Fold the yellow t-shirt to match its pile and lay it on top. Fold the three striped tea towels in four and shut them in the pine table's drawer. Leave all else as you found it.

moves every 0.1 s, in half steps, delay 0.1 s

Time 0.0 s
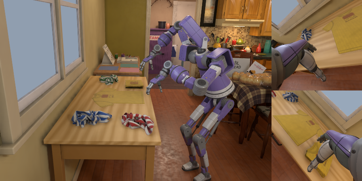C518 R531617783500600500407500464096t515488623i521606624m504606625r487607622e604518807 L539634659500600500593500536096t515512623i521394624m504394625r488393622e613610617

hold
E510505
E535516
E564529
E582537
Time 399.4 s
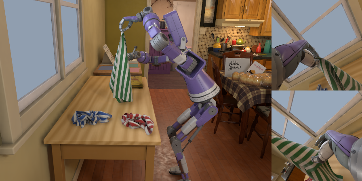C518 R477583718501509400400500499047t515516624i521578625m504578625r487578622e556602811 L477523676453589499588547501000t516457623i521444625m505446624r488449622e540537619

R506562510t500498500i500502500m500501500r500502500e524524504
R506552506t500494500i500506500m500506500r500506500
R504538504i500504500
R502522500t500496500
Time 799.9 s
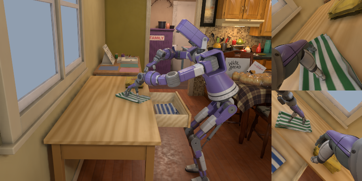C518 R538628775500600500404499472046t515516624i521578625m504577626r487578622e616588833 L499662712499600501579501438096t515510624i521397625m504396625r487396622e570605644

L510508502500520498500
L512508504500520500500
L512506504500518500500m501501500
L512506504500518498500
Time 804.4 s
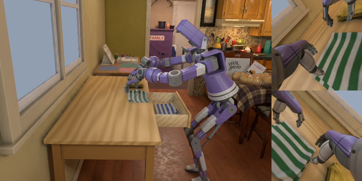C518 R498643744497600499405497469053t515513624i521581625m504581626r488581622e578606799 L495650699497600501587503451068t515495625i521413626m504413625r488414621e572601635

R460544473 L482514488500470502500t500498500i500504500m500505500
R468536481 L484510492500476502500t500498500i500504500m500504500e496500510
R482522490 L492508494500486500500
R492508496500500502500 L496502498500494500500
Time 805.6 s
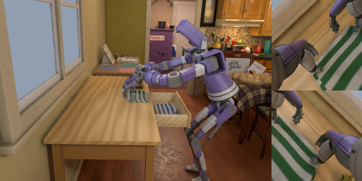C518 R490659738497600499405497468054t515512625i521581625m504581626r488582622e575610790 L491659696497600501595503470052t515487625i521420626m504420625r488418621e572604638

R502522500 L500522500500500498500
R500510502 L502514498
L500512500t501501500
Rt501500500 L500510498
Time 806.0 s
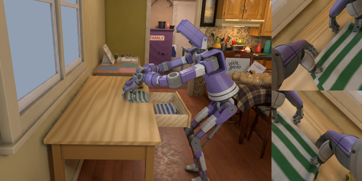C518 R490662738498600499405498468053t514512624i521581625m504581626r488582622e575612789 L491662696498600501595502470053t514486625i521419626m504419625r488418621e572605640

R500508500t501501500i500499500m500499500r500499500 Lm500501500
Rt501503500r500494500 L500508498t501499500i500501500r500506500
Rt501509500i500495500m500497500r500493500 Lt501493499i500504499m500502499
Rt501504500i500498500m500499500r500496500 Lt501498500i500501500m500501500r500504500
R500506502t501510499i500495500m500497499r500497500 Lt501491499i500505500m500503500r500503500
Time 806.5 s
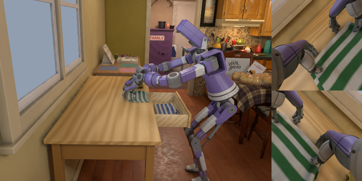C518 R490662738498600499405498468050t514514624i521578625m504579626r488576622e575612789 L491662696499600500596501470050t514485624i521421625m504420625r488423621e572605640

Rt501500500i499500500m500499500r500501500 Lt501498500i500502500r500500501
Rt501506500i500497500m500497500r500496500 Lt501496500m500501500r500503500
Rt501500500i499500500m500501500r500501500 Lt501490499i500505499m500502499r500503500
Rt501506500i500496500m500499500r500496500 Lt501497500i500501500m500501500r500502500
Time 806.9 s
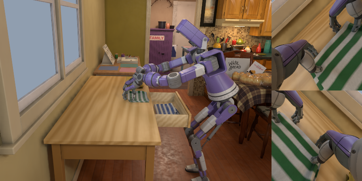C518 R490662738498600499405498468045t514516624i521575625m504577625r488574622e575612789 L491662696499600500596501470045t514483624i521424625m504423625r488425622e572605640

Rt501503500i500499500m500497500r500501500 Lt501493500i500504500m500502500r500503500
R498508500t501504500i500498500m500498500r500496500 Lt501501501i500499501m500499501r500501500
Rt501511498i500495499m500496499r500497500 Lt501493500i500503500m500501500r500502500
Rt502518497i500491499m500496499r500496500 Lt501486498i500507499m500504500r500502500
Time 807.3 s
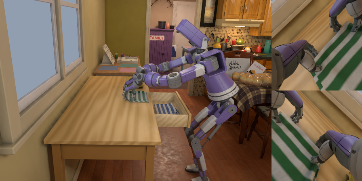C518 R490662738498600499405498468040t515518624i521572625m504574625r488571622e575612789 L492662696499600500596501470041t514481624i521426625m504423625r488427622e572605640

Rt502518497m500495499 Lt502483496i500509498m500505499r500503500
R500506502t501510498r500497500 Lt502488497i500506499m500505499r500503500
Rt500506499i500495499m500496500r500496500 Lt501492498i500505499m500504499r500504500
Rt500501500i500497499r500495500 L500504500t500499501i500501500m500502500r500504500
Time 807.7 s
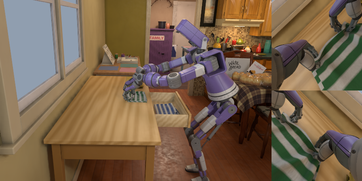C518 R490662738498600499405498468020t516533621i521566625m504570624r488568622e575612789 L491663696499600500596501470019t516466621i521435624m504429624r488431622e572606640

R500506500t499498501i500498500 L500506500t500503502i500499501
Rt499496502r500497500 Lt500504502r500502500
R500508500t499496502i500500501r500497500 Lt500505502r500502500
Rt499496502 Lm500501501r500502500
R502510502t500495501i500501500r500499500 Lt500505501r500501500
Rt499495502i500501500m500501501r500504500 L500510498t500507502i500499501m500499501r500498500
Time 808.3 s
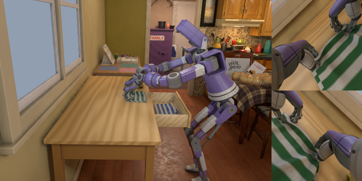C518 R490662738497600499405497468019t516532623i521565625m504567624r488563622e575612789 L491662696498600501595502470019t515466622i521434625m504431625r488436622e572606640

Rt499494502m500499501 Lt500506502m500499500r500498500
R502508502t500495501m500501500r500501500 L502508498t500499500i500502499m500502499r500501500
Rt500501500i500496499m500498499r500496500 Lt501493499i500507498m500504499
Rt500505499i500494499m500498499r500495500 Lt501492498i500507498m500505499r500503500
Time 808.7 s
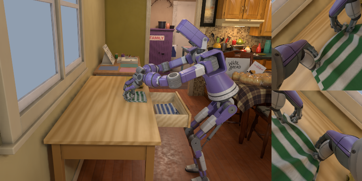C518 R490662738498600499405497468019t515532623i521566625m504568625r488565622e575612789 L491662696498600501596502470017t515465622i521435624m504432625r488435622e572606640

Rt501510497i500492498m500496499 L500508500t501490497i500506498
Rt501511497i500492498m500496499 Lt501491497i500506498m500503499r500502500
Rt501510497i500493498r500498499 Li500506499m500503499
Rm500497499
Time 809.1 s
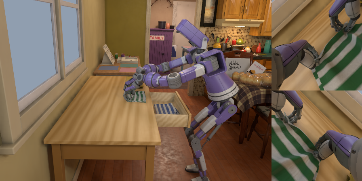C518 R490663738497600499405497468008t516540621i521561624m504565624r487562622e575613789 L491663696498600500596502470006t516458620i521439624m504435624r488438622e572606640

Rt500506498i500494498r500498500 L500506500t500496499r500501500
R502508502m500497500 Lt500495499i500505499m500502500r500501500
Rr500498500 L500508500r500502500
Rt500506499 Li500506499m500503500
Ri499494499 Lt500494498i500506498r500502500
Rt500506498m500498499r500498500 Lm500503499
Rt500507497i500492498m500497499 Li499507498m500504499r500502500
Ri500492498r500497500 L502508498
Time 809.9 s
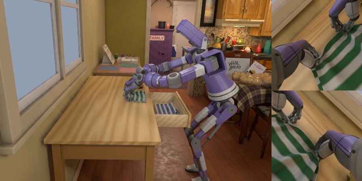C518 R490662738497600499405497468005t516541621i520560624m504562624r487560622e576613789 L491663696498600501596502470004t516457621i521440624m504437624r488440622e572606640

Rt501507498
R502510502 Lt500493498
Rm500498500
Rt501508498i500492498m500497500
Rt501508497 Li500507498r500501499
R502508502r500498500 Lm500504499
Rt501509497i499491498m500497499
R502510502i499491497 Lt500493498r500501500
Rm500497499
Ri499491497m501496499r500499500 Li500508498
Lt500492497i500508497m501505498r500502500
R502504504 L502504498
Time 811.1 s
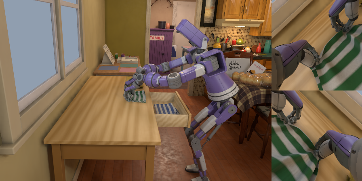C518 R490662738497600499405497468002t516542622i521559625m504560625r487556622e576613789 L491663696498600501595502470003t516457622i521440625m504437625r488442622e572606640

R504494504502500496500t501510496i500490497r500499499 L502494498i500508497
R506478506 L504476498
R508460506502500498500r500499500 L506458498
R512450504 L512448496
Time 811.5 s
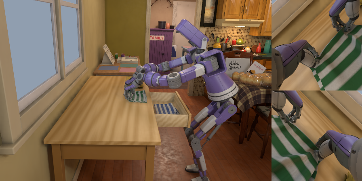C518 R491658739499600500405499468001t516543622i521558625m505559625r487555621e575611790 L492658696498600501595502470000t516456621i521441625m504440624r488443622e572604638

R514448502502500498500 L514448496
R518452504 L516448496500500498500
R522452504 L520452496
R528454505500500498500 L524454498498500498500
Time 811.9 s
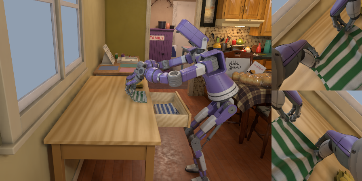C518 R494648739499600501405499468001t516543622i521558625m505559625r487554622e576608794 L496648696499600501595501470000t516456621i521441625m504440624r488443622e572600634

R530456505m500497499 L528456499e502474480
R530458503 L528458497
R530458503500500498500 L530458497
R530458503r500499500 L528460497
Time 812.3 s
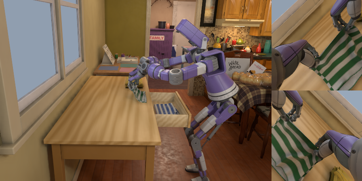C518 R501639739500600500405500468000t516543622i521558625m505558625r487554622e577605798 L501639696499600500595501470000t516456621i521441625m504440624r488443622e573596630

R528456505i499490497 L528456497500500498500
R528454505e502476518 L526454496
R526454504502500498500 L526454496
R526452504t501510497m500497499 L526454498m500502500
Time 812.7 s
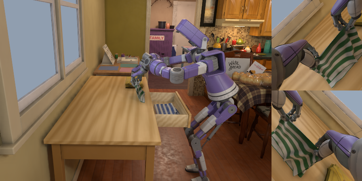C518 R506629739500600501405501467000t516543622i521558625m505558625r487554622e578601801 L507630696500600500595500470000t517456621i521441625m504440624r488443622e573593627

R524454504 L524454496
R524454504 L524454496
R524454502t501511496i499489496m500496498r500499500 L524454496i499508497m500503499
R520458502 L520458498e500470492
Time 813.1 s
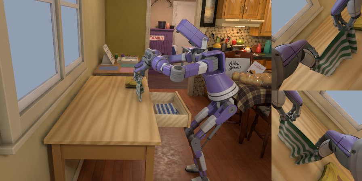C518 R511620740501600501405501467000t516543622i521558626m505558625r487553622e578597803 L512620696500600500595500470000t517456621i521441625m504440624r488443622e574589625

R516466504 L514466498e500476494
R510482504 L508480496
R502492502 L504492496
hold
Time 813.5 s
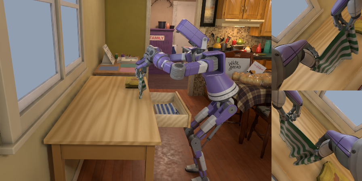C518 R514615740501600501405501467000t516543622i521559626m505558625r487553622e577595804 L515615696500600500595500470000t517456621i521441625m504441624r488443622e574586624

hold
R500500504
hold
hold
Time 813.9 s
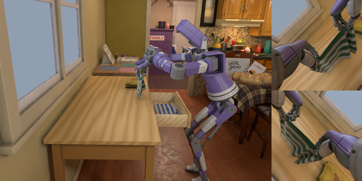C518 R514615740501600501406501467000t516543622i521559626m505558625r487553622e577595804 L515615696500600500595500470000t517456621i521441625m504441624r488443622e574585624

hold
hold
hold
hold
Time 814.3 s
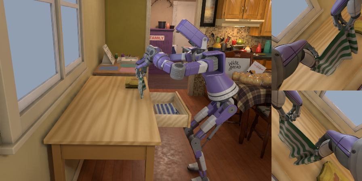C518 R514615740501600501406501467000t516543622i521559626m505558625r487553622e577595804 L515615696500600500595500470000t517456621i521441625m504441624r488443622e574585624

B497499500
B487497500
B472494500
B458492500
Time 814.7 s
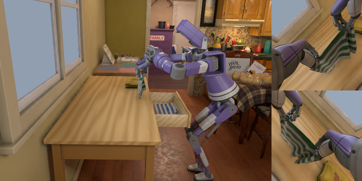C518 R518616741502600501406502467000t516543622i521559626m505558625r487553622e582595805 L519616697500600500595500470000t517456621i521441625m504441624r488443622e579585625

B447489500
B440488500
B437487500
B439488499
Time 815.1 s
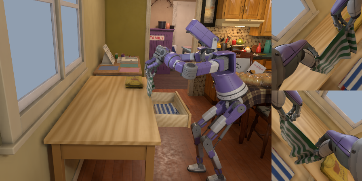C518 R542615746501600501406501467000t516543622i521559626m505558625r487553622e606595810 L543616702500600500595500470000t517456621i521441625m504441624r488443622e602586630

B446489499
B455491500
B469493500
B483496500
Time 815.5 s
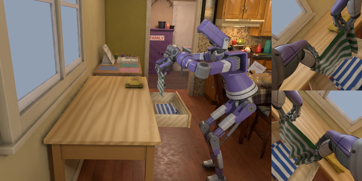C518 R562615751501600501405501467000t516543622i521559626m505558625r487553622e625595815 L563615707500600500595500470000t517456621i521441625m504441624r488443622e621585635

hold
L492504496
hold
hold
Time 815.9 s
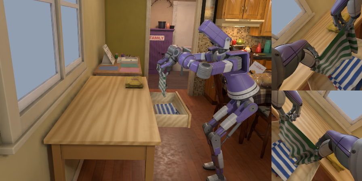C518 R562615751501600501405501467000t516543622i521559626m505558625r487553622e626595815 L563616707500600500595500470000t517456621i521441625m504441624r488443622e623585635

hold
hold
hold
R500500500 L500500500
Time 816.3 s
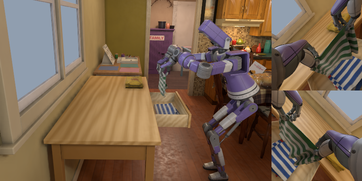C518 R562615751501600501405501467000t516543622i521559626m505558625r487553622e626595815 L563615707500600500595500470000t517456621i521441625m504441624r488443622e622585635

hold
Lt500493497
hold
hold
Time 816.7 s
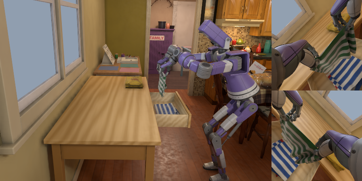C518 R563615751501600501405501468000t516543622i521558626m505558625r487553622e626595815 L563615707500600500595500470000t517456621i521441625m504441624r488443622e622585635

hold
R508502496 L508502494
R518502490 L516502488500498500500
R530506483500502500500 L528506482
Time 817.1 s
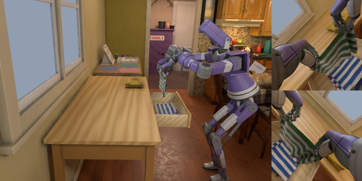C518 R564615750501600501405501468000t516543622i521558626m505558625r487553622e626595815 L565615706500600500596500470000t517456621i521441625m504441624r488443622e623586634

R538508479500504500500 L538508481500496500500
R540512477498504502500 L542512481500496500500
R542514479498504502500 L542514481500496500500
R544520483500504500500 L544518485500496498500
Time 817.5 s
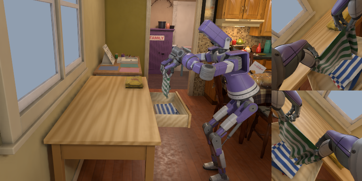C518 R571617746500600500405500470000t516543622i521558626m505558625r487553622e627597815 L572617703499600500596501473000t517456621i521441625m504441624r488443622e626587630

R544520487500504500500 L544520491500496498500
R542524493 L542524495
R540528499t501511496 L540528499500498500500
R540532501500500498500 L538532501
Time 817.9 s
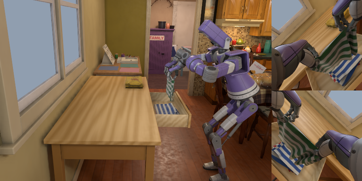C518 R581622744500600500404500472000t516543622i521558626m505558625r487553622e630601817 L582622701500600500597500475000t517456621i521441625m504441624r488443622e631590624

R536534501 L536534501e512510490
R532536501 L532536501
R530540501 L530540501
R526544500 L526542500
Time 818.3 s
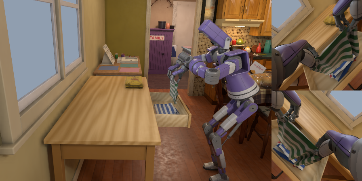C518 R588630744500600500404500472000t516543623i521558626m505558625r487553622e634605820 L589630701500600500597500475000t517456621i521441625m504441624r488443622e633593622

R520546500e518516512 L520544500
R514548500 L514548500
R510548500 L510550500
R508550500 L508550500
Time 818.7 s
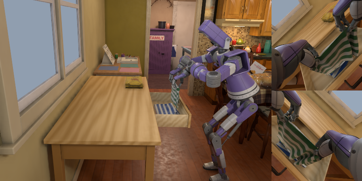C518 R591640744500600500404500472000t516543623i521558626m505558625r487553622e637609821 L592640701500600500597500475000t517456621i521441625m504441624r488443622e636599621

R506548500 L506548500
R502540500 L504538500e506512500
R500530500 L502530500
R500514500 L500516500
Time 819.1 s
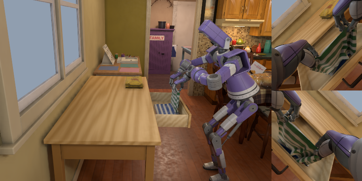C518 R592648744500600500404500472000t516543623i521558626m505558625r487553622e640612822 L593648701500600500597500475000t517456621i521441625m504441624r488443622e637602621

L500506500
hold
R500500500
hold
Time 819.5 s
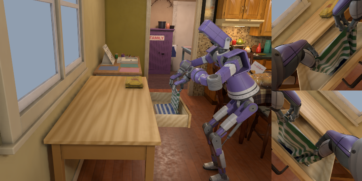C518 R592649744500600500404500472000t516543623i521558626m505558625r487553622e640613822 L593649701500600500597500475000t517456621i521441625m504441624r488443622e637602621

hold
hold
R498500500 L498498500
hold
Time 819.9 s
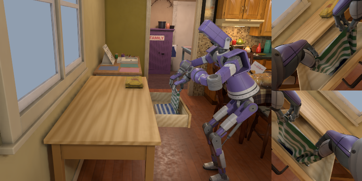C518 R592649744500600500404500472000t516543623i521558626m505558625r487553622e640613822 L593649701500600500597500475000t517456621i521441625m504441624r488443622e637602621

hold
hold
hold
hold
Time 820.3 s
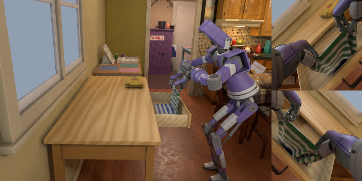C518 R592649744500600500404500472000t516543623i521558626m505558625r487553622e640613822 L593648701500600500597500475000t517456621i521441625m504441624r488443622e637602621

hold
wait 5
R494504500 L494504500498500498500
R488508502500502498500 L488510498
R480514502502502496500 L480516498498500496500
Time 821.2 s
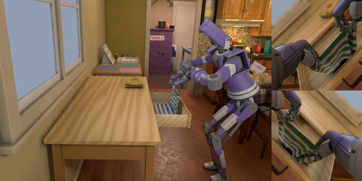C518 R591649744500600500404500472000t516543623i521558626m505558625r487553622e640613821 L592649701501600500597499475000t517456621i521441625m504441624r488443622e637602622

R474516502502500496500 L474520498498500494500
R470518501502500494500 L470520499498500494500
R470520501 L470520499498500494500
R470520501500500496500 L472520500
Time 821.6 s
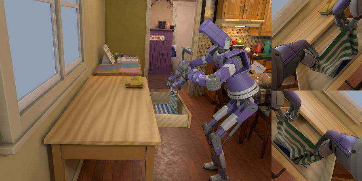C518 R586653744504600501404504473000t516543623i521558626m505558625r487553622e638614819 L587653701504600498597495475000t517456621i521441625m504441624r488443622e635603624

R472522502 L470520499500498498500
R470520499502500498500 L470522499500500498500
R472522500502500498500e488498488 L472522498500500498500
R472522500500500498500 L472522498500500498500
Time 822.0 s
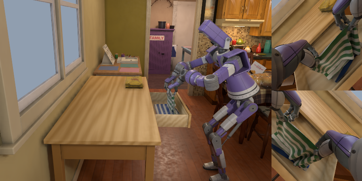C518 R581656744506600502404506473000t516543623i521558626m505558625r487553622e637614817 L582657701507600498597493476000t517456621i521441625m504441624r488443622e634605626

R472522502500500498500 L474522500500500498500
R474524502 L474524500498500498500
R476524502 L476524500
R476526500 L476526498
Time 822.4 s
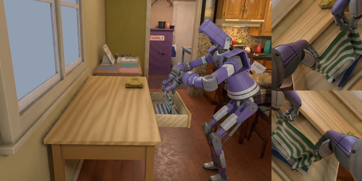C518 R575661744508600502404508473000t516543623i521558626m505558625r487553622e635615814 L576661701509600498597491476000t517456621i521441625m504441624r488443622e632606629

R476526500500502500500 L478526498e494504510
R478528502 L478528498e494504510
R480528502 L478528500
R480528500 L480528498
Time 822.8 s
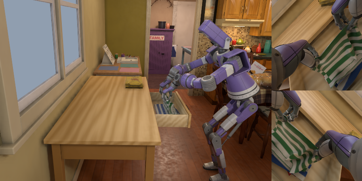C518 R570667744508600502404508473000t516543623i521558626m505558625r487553622e634617811 L571668700509600497597491476000t517456621i521441625m504441624r488443622e630608632

R482528500 L482528498
R486524500 L486524500
R490518502 L490518500
hold
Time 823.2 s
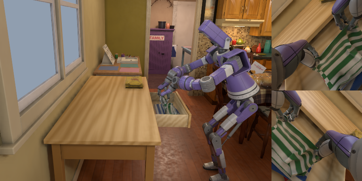C518 R567672744508600502404508473000t516543623i521558626m505558625r487553622e633619809 L568672700509600497597491476000t517456621i521441625m504441624r488443622e630610634

hold
L500500498
hold
hold
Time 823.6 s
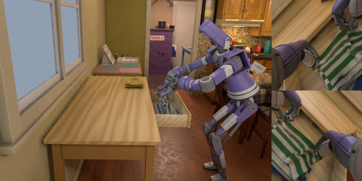C518 R566673744508600502404508473000t516543623i521558626m505558625r487553622e633619808 L567674700508600497597491476000t517456621i521441625m504441624r488443622e630610635

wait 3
R496504500 L496504500
R492510500 L492510500
R486518502 L488518498502500502500
R484522502500498502500 L486522498
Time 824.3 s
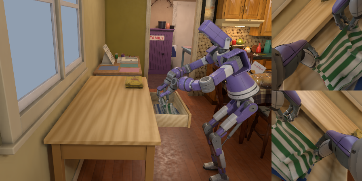C518 R565675744508600502404508473000t516543623i521558626m505558625r487553622e633619807 L565676700508600498597492476000t517456621i521441625m504441624r488443622e630611636

R484524500 L484524498
R486524500500500502500 L484522498500500502500
R486526502500500502500 L484524498
R486526502500500504500 L486526498502498504500
